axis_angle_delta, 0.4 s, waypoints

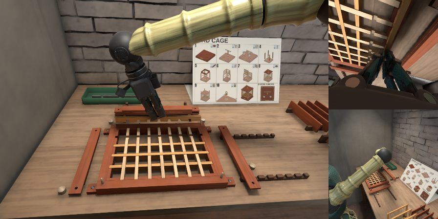R 683 58 91, -4 -37 -93, 99 -13 1, 8. Camera 190 154 450, 80 -20 -57, -21 -98 4

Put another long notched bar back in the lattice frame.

position: -4.5 0.6 -2.1; rotation: 0.02 0.86 -0.51 0.5; gripper: 0.0
